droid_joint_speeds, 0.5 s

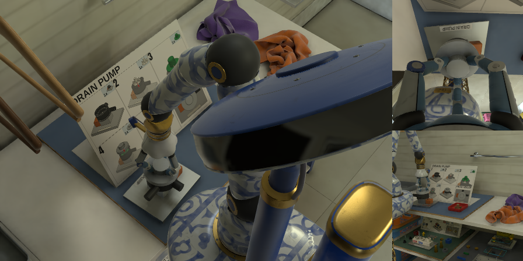R joints 22 13 21 139 -10 29 126, 354 -12 132, 0 0 -100, -48 -88 0, 39, tips 0 -27 145, 24 14 146, -24 14 146. Torso joints 510. Base. Camera -218 530 1355, 38 -46 -80, -75 -66 2

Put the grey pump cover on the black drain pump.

[-0.10, -0.01, -0.10, 0.00, 0.04, -0.01, 1.03, 0.69, 0.000, -0.043, 0.016, 0.054, 0.028, 0.026, -0.050, 0.033, 0.026, 0.000, 0.000, 0.000, 0.000]
